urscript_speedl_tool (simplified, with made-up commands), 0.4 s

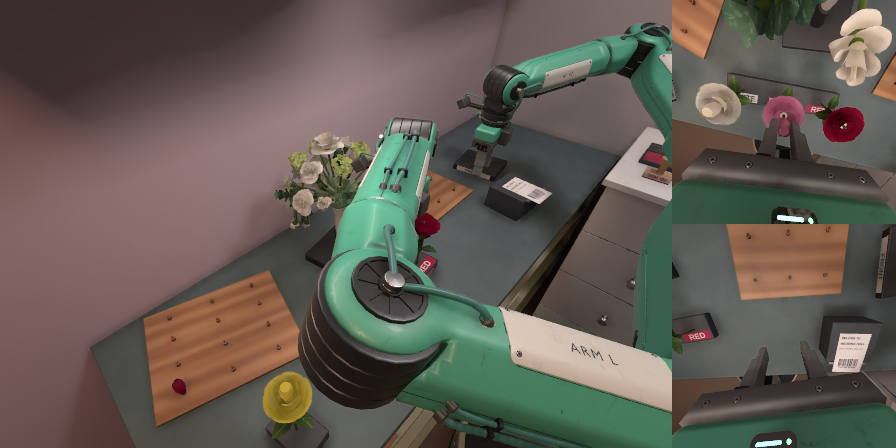R 365 492 786, -1 100 0, 63 0 77, 47. L 113 481 518, 0 100 1, 63 -1 77, 18. Base. Camera 687, -2 65 76, 100 3 0

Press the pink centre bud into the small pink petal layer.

right: speedl(in_tool([0.000, 0.000, 0.000, 0.00, 0.00, 0.00]), a=5)
right: rq_move(146)
left: speedl(in_tool([0.000, 0.004, 0.023, 0.00, 0.00, 0.02]), a=5)
left: rq_move(222)
set_base([0.000, 0.000, 0.000])
